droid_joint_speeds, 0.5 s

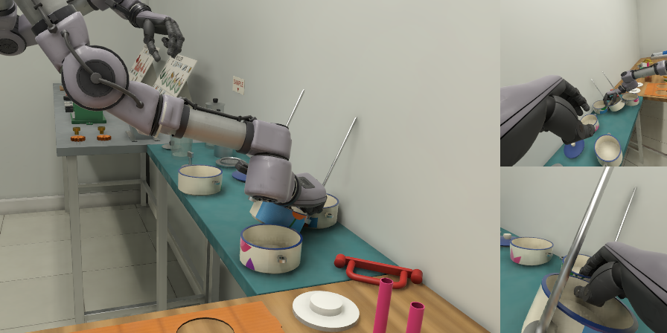R joints 26 9 49 74 -42 -55, 619 -197 38, 21 51 -84, 90 23 37, 9, tips 16 35 124, 21 59 126, 5 60 125, -11 40 63, -27 37 57. L joints -3 41 132 77 -61 -4, 423 196 328, 2 -53 -85, -74 56 -37, 25, tips 15 -27 125, 22 -67 126, 5 -67 125, -11 -40 66, -27 -37 60. Torso joints 610. Base. Camera 150 -1066 414, 37 89 -28, 93 -37 5

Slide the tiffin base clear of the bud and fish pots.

[0.00, 0.00, 0.02, -0.01, -0.01, 0.02, 1.00, 0.000, 0.000, 0.000, 0.000, 0.000, 0.000, 0.000, 0.000, 0.000, 0.000, 0.001, -0.009, 0.000, 0.000, -0.005, 0.00, 0.00, 0.00, 0.00, 0.00, 0.00, 0.74, 0.000, 0.000, 0.000, 0.000, 0.000, 0.000, 0.000, 0.000, 0.000, 0.000, 0.000, 0.000, 0.000, 0.000, 0.000, 0.000, 0.000, 0.000, 0.000]
